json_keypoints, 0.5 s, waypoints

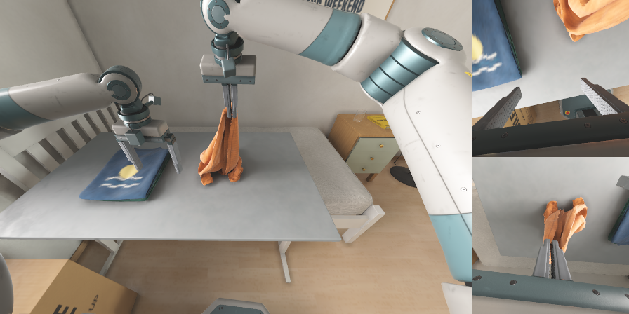R 615 68 351, 33 0 -94, 0 100 0, 5. L 489 300 205, 0 0 -100, 0 -100 0, 128. Base. Camera 140 10 571, 76 7 -65, 9 -100 0
{"right": {"points": [575.0, 67.6, 463.9, 615.1, 55.1, 350.8, 615.0, 80.1, 350.8]}, "left": {"points": [489.1, 300.5, 324.7, 488.8, 226.2, 204.9, 488.8, 374.2, 204.5]}, "base": [0.0, 0.0, 0.000]}

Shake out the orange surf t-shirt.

{"right": {"points": [564.2, 23.9, 533.2, 631.5, 12.7, 433.9, 631.4, 35.5, 433.9]}, "left": {"points": [488.9, 300.0, 324.8, 488.6, 225.9, 204.9, 488.6, 373.9, 204.8]}}
